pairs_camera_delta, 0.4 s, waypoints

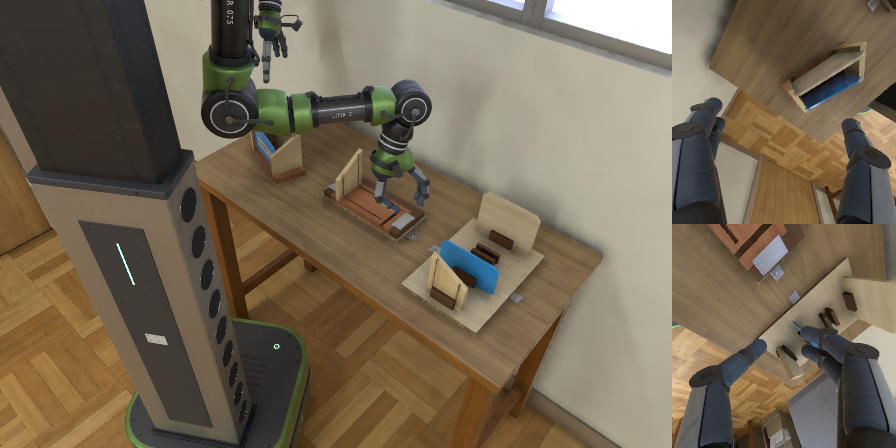R 156 -48 1201, 35 71 61, 92 -40 -5, 37, tips 0 -28 145, 12 26 146, -12 26 147. L -171 -440 1504, 1 73 69, -19 68 -71, 126, tips 0 75 145, 12 -74 147, -12 -74 147. Base. Camera 968, -1 -73 -69

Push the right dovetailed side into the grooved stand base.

R: position x=+55 y=+65 z=-65 rotation rx=-5.3 ry=-26.3 rz=-6.7 grip=+2 thumb thumb_x=+0 thumb_y=+0 thumb_z=+0 index index_x=+0 index_y=+1 index_z=+0 middle middle_x=+0 middle_y=+1 middle_z=+0 | L: position x=+0 y=+0 z=+0 rotation rx=+0.1 ry=+0.0 rz=+0.0 | base forward=+0 left=+0 turn_left=+0.0
